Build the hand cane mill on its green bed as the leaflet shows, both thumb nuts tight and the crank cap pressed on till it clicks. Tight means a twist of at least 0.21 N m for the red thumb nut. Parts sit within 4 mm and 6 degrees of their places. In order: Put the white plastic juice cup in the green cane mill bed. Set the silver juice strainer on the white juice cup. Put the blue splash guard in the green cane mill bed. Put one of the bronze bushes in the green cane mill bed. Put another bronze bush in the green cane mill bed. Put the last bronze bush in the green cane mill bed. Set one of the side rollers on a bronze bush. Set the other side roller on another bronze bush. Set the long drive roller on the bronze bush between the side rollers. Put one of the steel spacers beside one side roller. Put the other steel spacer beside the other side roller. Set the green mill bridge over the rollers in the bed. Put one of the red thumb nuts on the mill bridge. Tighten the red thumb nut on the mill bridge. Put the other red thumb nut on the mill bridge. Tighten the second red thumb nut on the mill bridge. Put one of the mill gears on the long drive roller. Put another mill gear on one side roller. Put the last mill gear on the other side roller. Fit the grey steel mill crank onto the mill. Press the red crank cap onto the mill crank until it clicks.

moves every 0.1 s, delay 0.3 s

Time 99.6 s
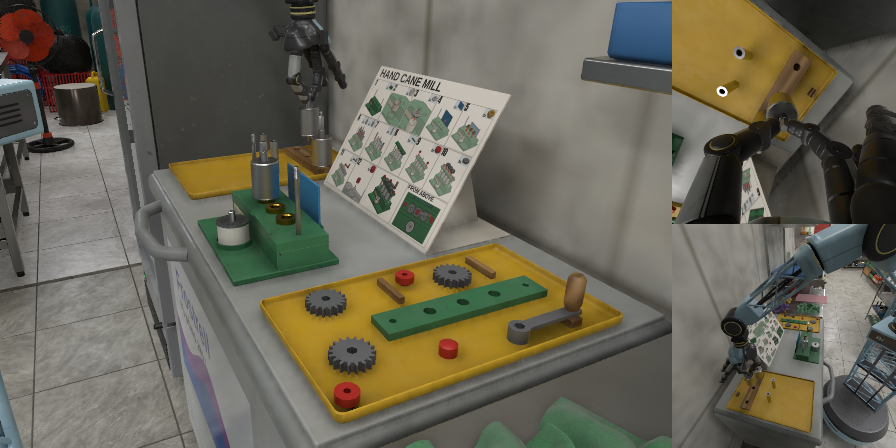C523 R484557597505600507556492582005t500484675i530610669m500512678r470609669e408431522

R499466465
R499480455i500500499r500497501
R499489447
R498495440i500500499r500498501
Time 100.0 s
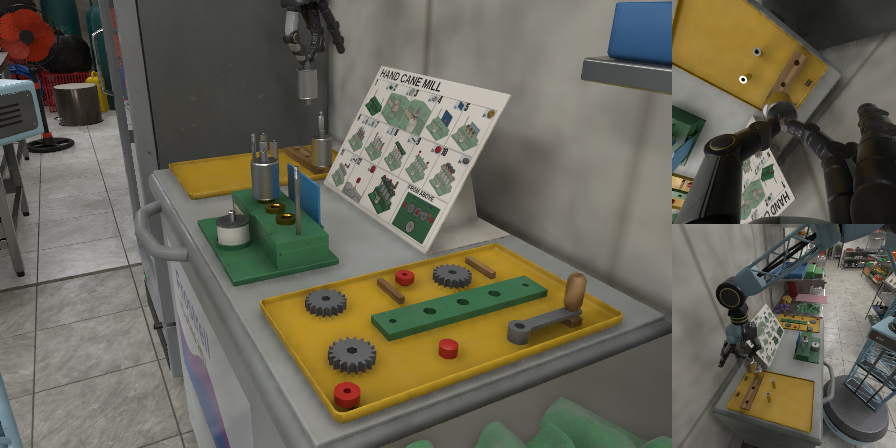C523 R484533588505600507556491582005t500484675i530602674m500512677r470601674e402416510

R498497436i500495502r500497501
R498497434i500494503
R498497434500501501500
R498500434
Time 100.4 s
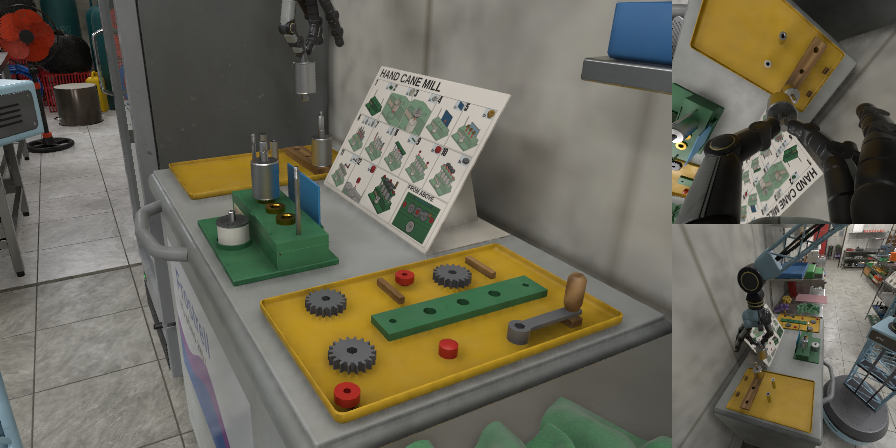C523 R483530565505600507556491582005t500484675i530601673m500512677r470598675e398405497

R498503433
R498504433
R498504434499501500500
R497504434
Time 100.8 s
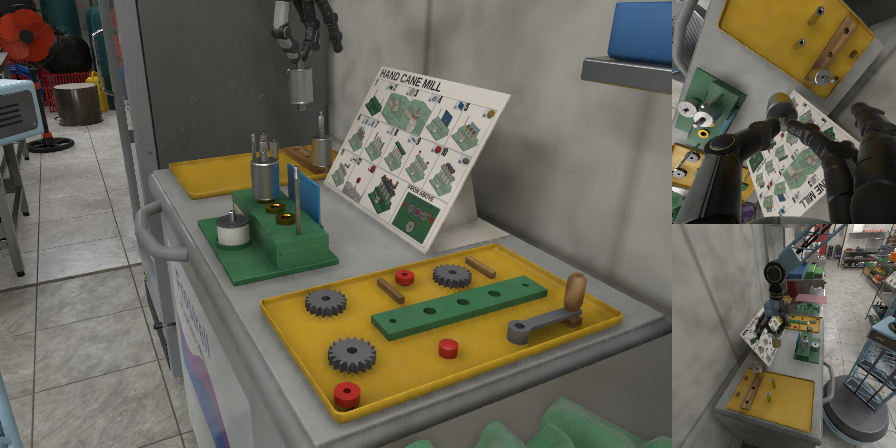C523 R482530537505600508557491582005t500484675i530596676m500512678r470595676e396396482

R498505434
R498505434
R498505435
R498506438
